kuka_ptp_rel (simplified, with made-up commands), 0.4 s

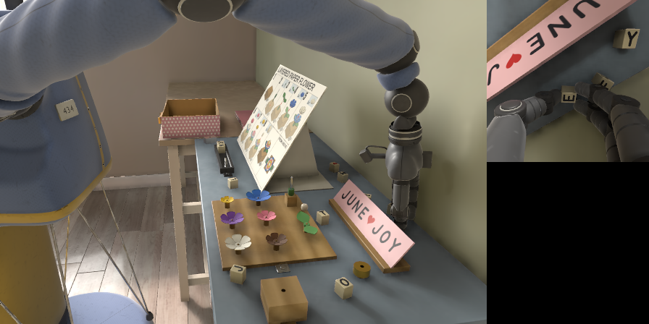R joints 115 29 -124 85 -64 17 82, 932 -224 831, 15 3 -99, 45 89 9, 18, tips 0 -20 177, 15 20 179, -15 21 179. Torso joints 499. Camera 590 -907 1235, -1 93 -38, 100 1 0

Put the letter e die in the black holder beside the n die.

PTP_REL {A1 0.15, A2 0.08, A3 0.08, A4 0.07, A5 -0.17, A6 0.08, A7 -0.04}
GRIP(2.6)
SET_thumb({thumb_x 0.0, thumb_y -1.5, thumb_z 0.6})
SET_index({index_x 0.0, index_y 1.0, index_z 0.5})
SET_middle({middle_x 0.0, middle_y 1.0, middle_z 0.5})
